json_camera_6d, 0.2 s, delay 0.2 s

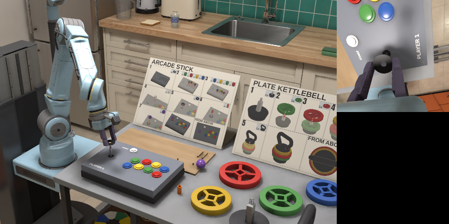R -217 105 1572, 22 94 25, -53 33 -78, 35. Camera 912, 1 -90 -44
{"arm": {"position": [-0.217, 0.105, 1.572], "rotation": [0.818, -0.042, -0.574, -0.531, 0.331, -0.780], "gripper": 0.035}}

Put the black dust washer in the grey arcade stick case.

{"arm": {"position": [-0.217, 0.110, 1.574], "rotation": [0.815, -0.038, -0.578, -0.536, 0.328, -0.778], "gripper": 0.031}}
